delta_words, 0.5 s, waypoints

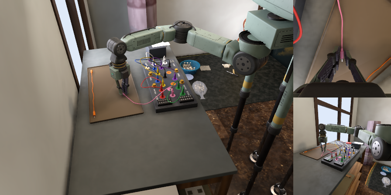R -155 696 920, 0 100 0, -76 -1 -65, 15. Base. Camera 728, -3 63 78, 100 5 0

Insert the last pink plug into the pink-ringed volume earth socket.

R down 12 away 1 tipaway 0 close 5 B500500500
